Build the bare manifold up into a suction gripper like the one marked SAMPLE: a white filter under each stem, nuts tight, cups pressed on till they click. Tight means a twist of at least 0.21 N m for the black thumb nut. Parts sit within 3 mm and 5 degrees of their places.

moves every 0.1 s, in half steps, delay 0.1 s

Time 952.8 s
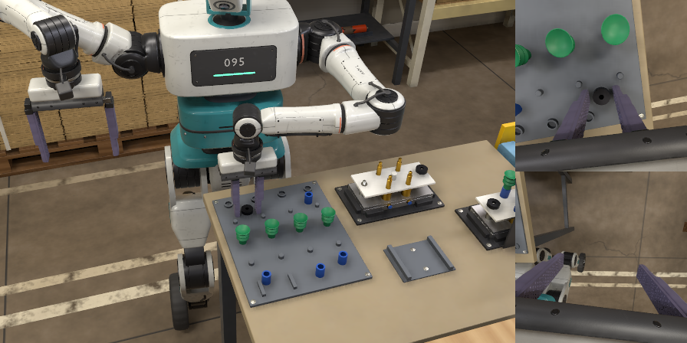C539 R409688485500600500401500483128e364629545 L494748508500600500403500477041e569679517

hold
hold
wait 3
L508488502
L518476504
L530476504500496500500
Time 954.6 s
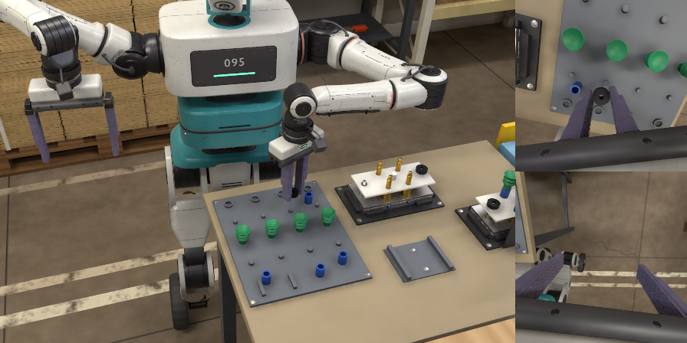C539 R409688485500600500401500483128e364629545 L524737513500600500425500434029e596673535

L577480513500462498500e554492568
L577480513500464500500e545490570
L575480511500464500500
L575478511500464498500
L573482513502464498500
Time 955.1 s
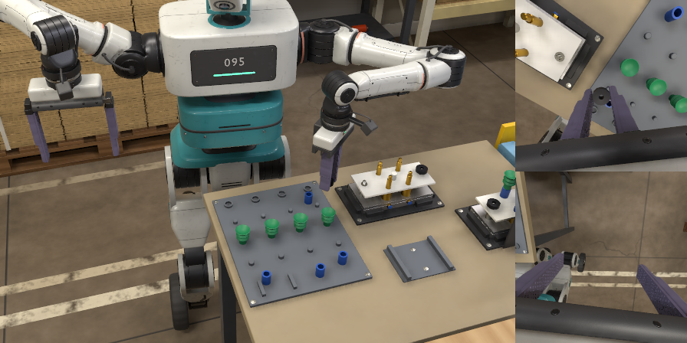C539 R409688485500600500401500483128e364629545 L545731516499600499453499412029e610671554

L559486510502466498500
L546488507500466500500
L540492506500474498500
L538498505500484498500
L534508505500492500500
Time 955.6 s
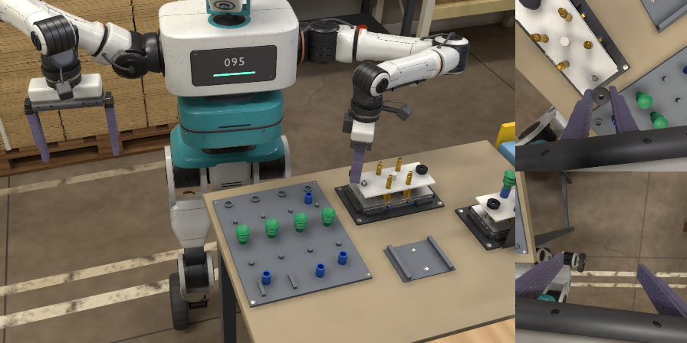C539 R409688485500600500401500483128e364629545 L560728519500600500482500402029e616671569

L528514504
L516510503
L504504501500500498500
hold
hold
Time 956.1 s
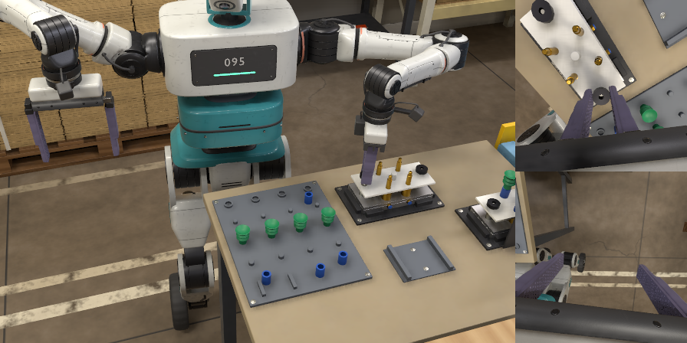C539 R409688485500600500401500483128e364629545 L566730520500600500485500401029e617672574

L500500500
L500504500
L500508500
L500510500
L500510498
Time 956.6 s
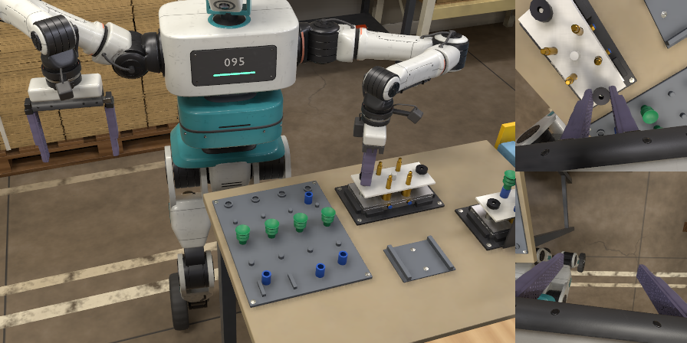C539 R409688485500600500401500483128e364629545 L566731520500600501485501401029e617673574

L500510498
L500508500
L500504500
L502504500
L500500500
hold
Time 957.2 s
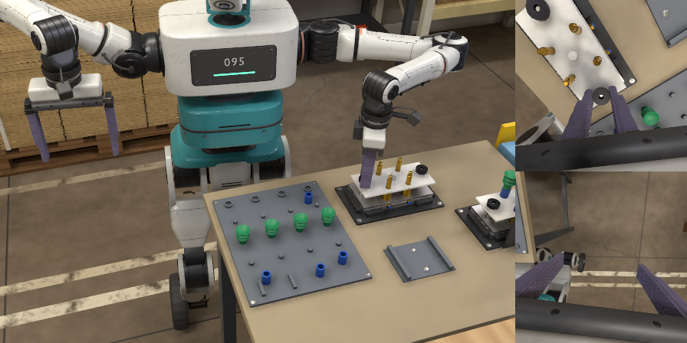C539 R409688485500600500401500483128e364629545 L566732520500600500485500401029e617673574

hold
hold
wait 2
L502500500500546500500
L502500500500592500500
L502500500500608500500
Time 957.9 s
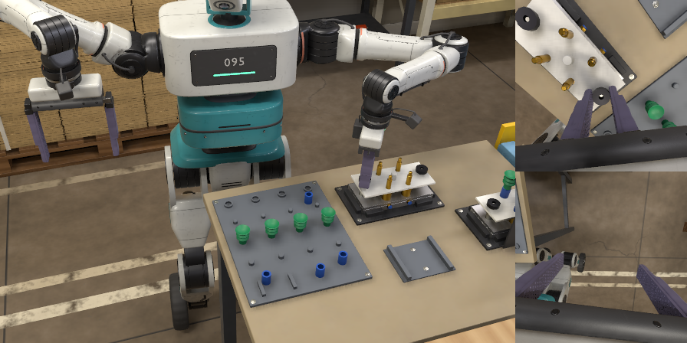C539 R409688485500600500401500483128e364629545 L566732520500600500453501412029e617673574

L502500502500612500500
L502500502500612500500
L502500502500612500500e499498504
L502500502500612500500
L504500503500610500500
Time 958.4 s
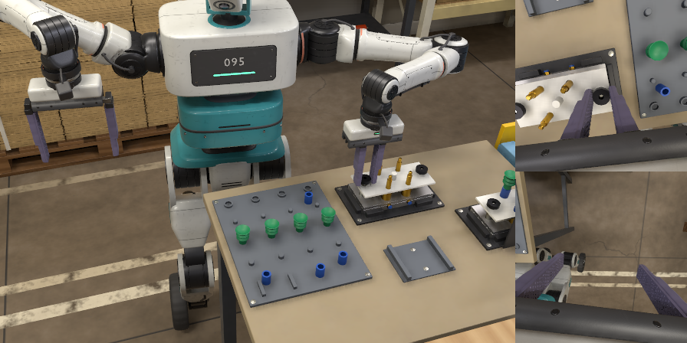C539 R409688485500600500401500483128e364629545 L566732520500600500400500496029e617674574

L504500503500610500500
L504500503502612500500
L505500503502612500500e502498502
L505500503500612500500
L506500501500610500500
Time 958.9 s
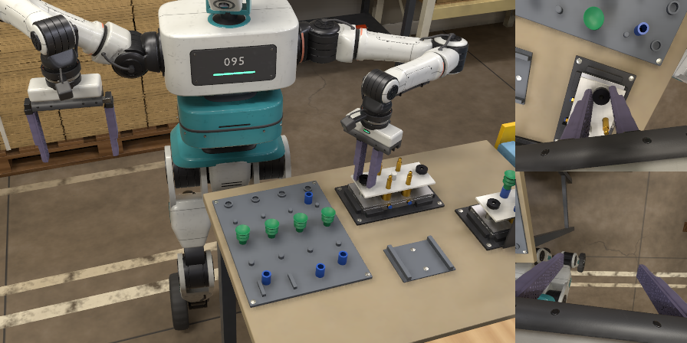C539 R409688485500600500401500483128e364629545 L565732520500600500438500579029e617674574

L506500501502610498500
L506500501500612498500
Re502500500 L506500501500612498500e500496502
L506500499500610498500
L506500499500610498500
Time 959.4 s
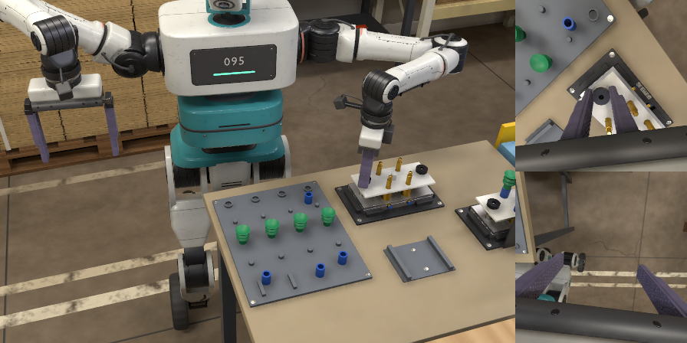C539 R409688485500600500401500483128e364629545 L565733520499600500537500593029e617674574

L506500499498610498500
L506500499498612498500
L506500499498612498500
L505500497498602500510e502496500
L505500497498562500508
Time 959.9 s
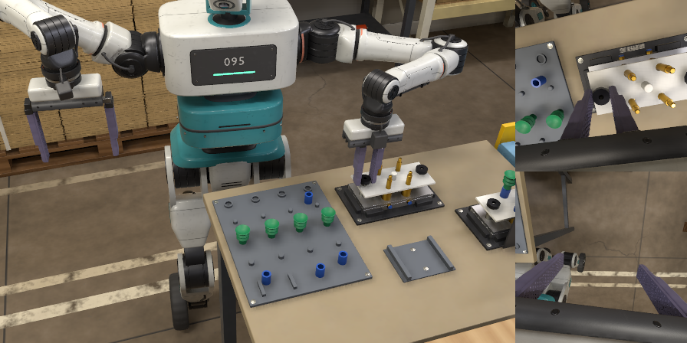C539 R409688485500600500401500483128e364629545 L566733520500600501600500506029e617675574

L505500497498510500500
L504500499500454498500
L502500498500412498500
L500500500500396500500
L500500500498394500500
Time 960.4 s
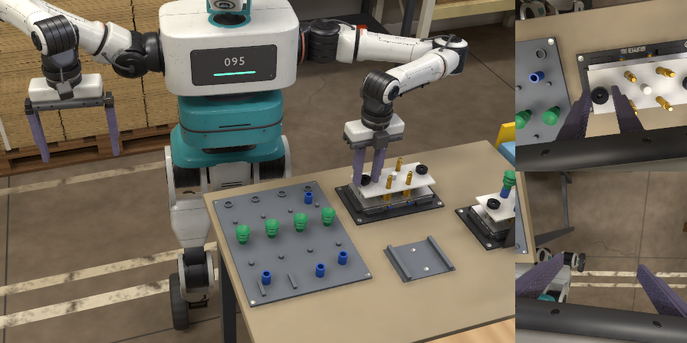C539 R409688485500600500401500483128e364629545 L566733520500600501591500540037e617675574

L500500500498394500500e502494502
L500500500500394500500
L500500500500392500500
L498500500500392500500
L498500500500394502500
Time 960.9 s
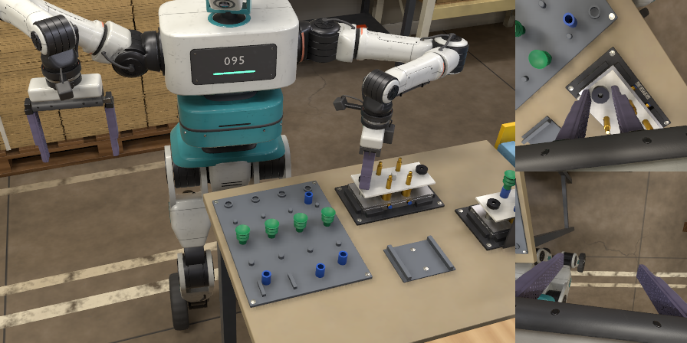C539 R409688485500600500401500483128e364628545 L566733520501600500514500599037e617674574

L500500500500394502500
Re502500500 L502500500500392500500e500494502
L500500500500392500500
L500498498500394500500
L500500500500394500500
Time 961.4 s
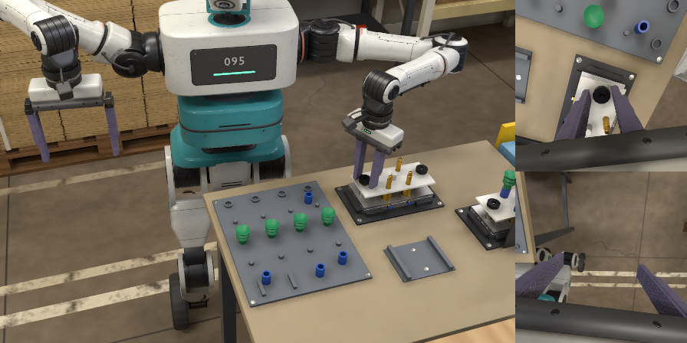C539 R409688485500600500401500483128e364628545 L566732520500600500418500557037e617674574

L500500500500394500500
L498500500500392500500
Re502500500 L500500500500392500500e500492500
L500500500500394500500
L500498500500394500500
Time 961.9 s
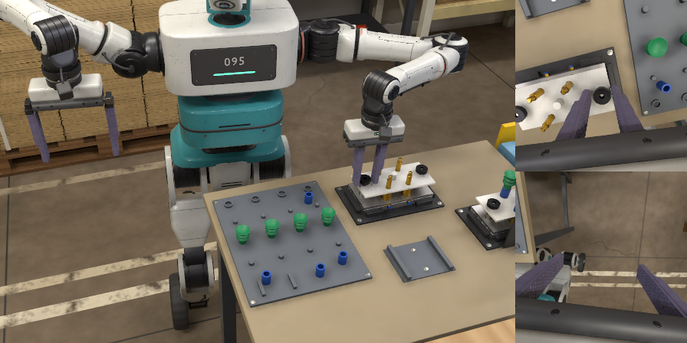C539 R409688485500600500401500483128e364628545 L566733520500600500408500461037e617673574

L500500500500394500500
L500500500500392500500
L498500500500392500500
L498500500500394500500
L500500500500402500483e498494500
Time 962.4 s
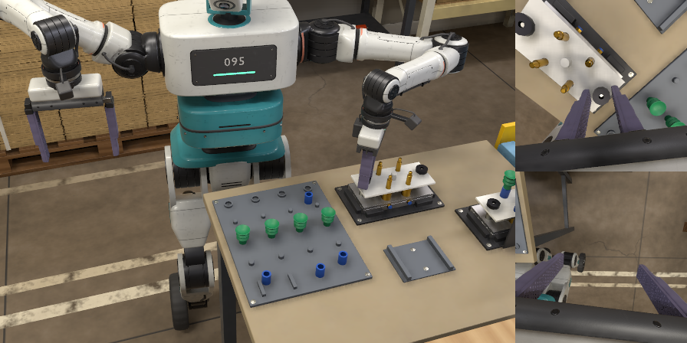C539 R409688485500600500401500483128e364628545 L566732520500600500484500401037e617674574

L500500500500440500500
L500500500500490500500
L500500500502548500500
L500500500502590500500
L500500500500608500500
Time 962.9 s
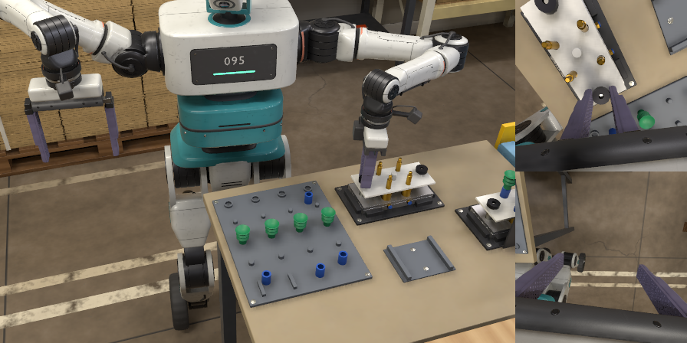C539 R409688485500600500401500483128e364628545 L566732520500600500476500403029e617673574

L500500500500612500500
L500500500500612500500
Re502500500 L500502500500610500500e500496502
Re498508498 L500502500500610500500
L502502500500612500500
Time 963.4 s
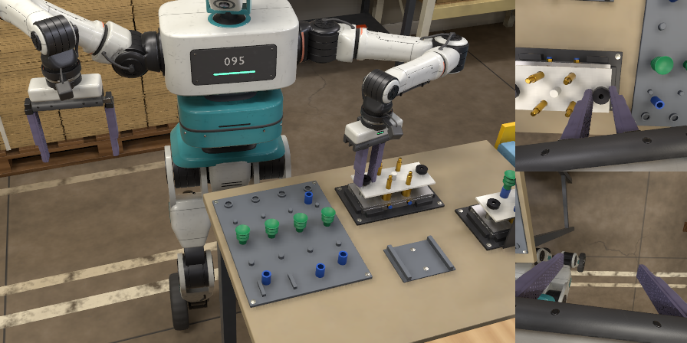C539 R409688485500600500401500483128e364629545 L566732520500600500404500472029e617673574

L502502500500612500500
L502502500500610500500
L502502500500610500500
Re500500502 L502502500500610500500e501496504
L502502500500612500500
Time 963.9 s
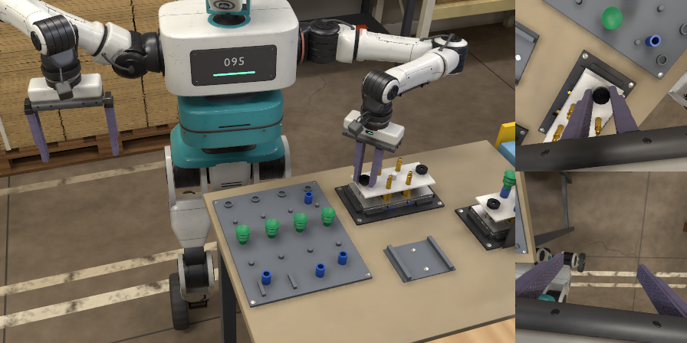C539 R409688485500600500401500483128e364629545 L565732520500600500428500569029e617674574

L502502500500612500500
L502502500500610500500
L502502500500610500500
L502502500500612500500
L502502500500612500500e502498500
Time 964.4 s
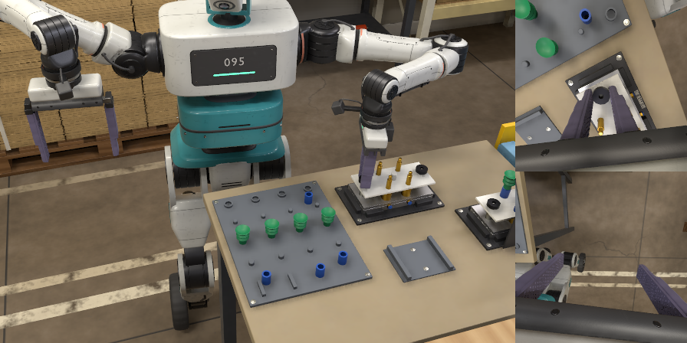C539 R409688485500600500401500483128e364629545 L565732520500600500514500599029e617675574

L502502500500610500500
L502502500500610500500
L502502498500610500500
L502502498500604500500
L502502498500566500500
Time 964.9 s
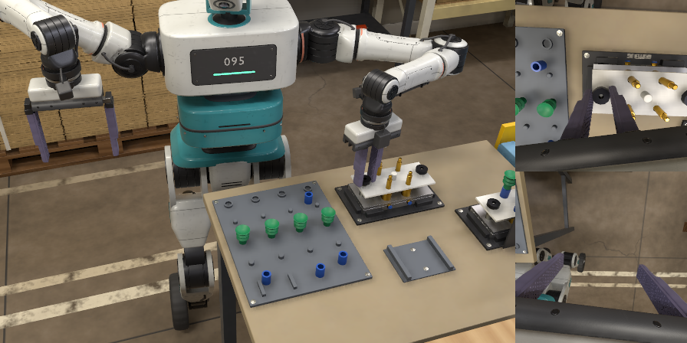C539 R409688485500600500401500483128e364629545 L565733520500600500592500538029e617675574

hold
hold
hold
L500500500500500500500
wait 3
L500500498500496500510
L502502498500486500508
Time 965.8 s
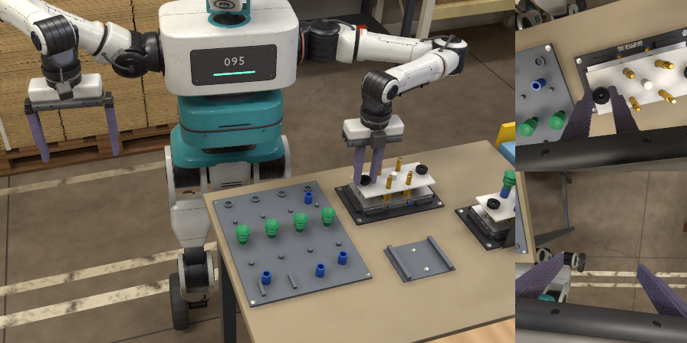C539 R409688485500600500401500483128e364629545 L566733520500600500598500519029e617675574

L502502498500448500500
L500500500500410500500
L498500500500394500500
L500500500500390500500
L500500500500388500500
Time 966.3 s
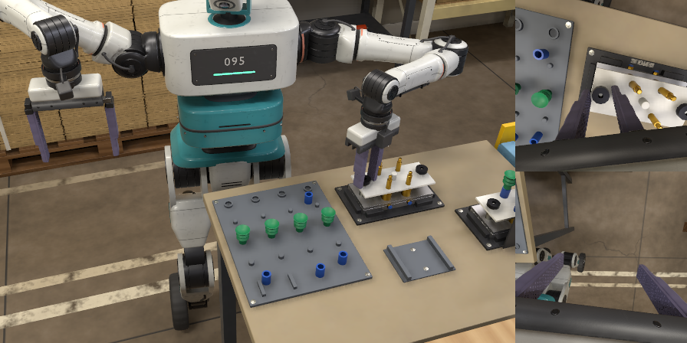C539 R409688485500600500401500483128e364629545 L566733520500600500572500570037e617676573

L500500500500388502500e503492505
L500500500500390502500
L500498500500390500500
L500500502500388500500
L500500500500388500500
